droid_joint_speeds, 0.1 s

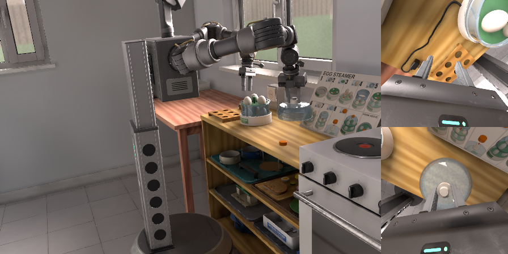R joints 112 56 -112 114 -68 7 -78, 511 -339 189, 18 18 -97, 72 -70 0, 33. L joints 105 30 -113 96 -70 23 -79, 523 213 155, -15 -13 -98, -80 -56 20, 55. Torso joints 726. Base. Camera -300 -1758 557, 22 94 -27, 96 -26 -9

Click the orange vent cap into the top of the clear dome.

[0.02, -0.50, 0.17, 0.23, 0.00, -0.04, 0.75, 0.74, -0.16, 0.19, -0.09, -0.22, -0.11, -0.11, 0.77, 0.50, -0.002, 0.000, 0.000, 0.00]
